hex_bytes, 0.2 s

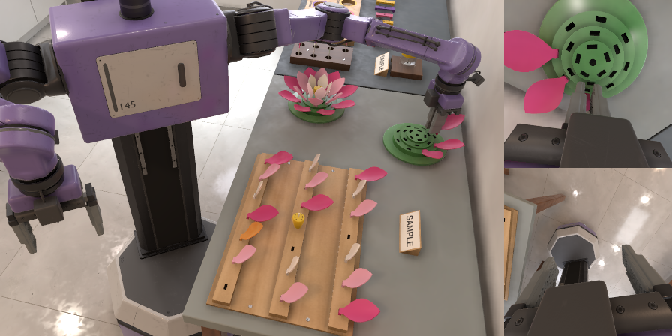R -297 606 460, 0 100 0, -94 0 -35, 94. L 491 785 956, 0 100 -1, -16 0 99, 11. Base. Camera 840, 1 70 71, 100 -1 0

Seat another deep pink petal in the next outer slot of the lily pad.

8008008008008008000007FD7FF850800800800ECE800800800
